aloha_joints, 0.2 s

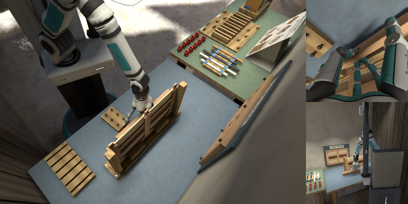R joints -36 28 123 -4 23 18, 430 264 83, 9 3 -99, 92 38 10, 16, tips 0 -17 147, 96 -31 142, 9 13 146, -8 13 146, -96 -31 141. Torso joints 649. Base. Camera 845 70 934, -46 27 -85, 44 89 5
[-0.634, 0.488, 2.152, -0.069, 0.404, 0.307, 0.10, 0.000, -0.017, 0.147, 0.096, -0.031, 0.142, 0.009, 0.013, 0.146, -0.008, 0.013, 0.146, -0.096, -0.031, 0.141, 0.649, 0.000, 0.000, 0.000]

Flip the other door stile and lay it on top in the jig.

[-0.630, 0.471, 2.157, -0.064, 0.415, 0.299, 0.01, 0.000, 0.009, 0.130, 0.093, -0.030, 0.143, 0.002, -0.006, 0.134, -0.002, -0.006, 0.135, -0.093, -0.031, 0.143, 0.649, 0.000, 0.000, 0.000]
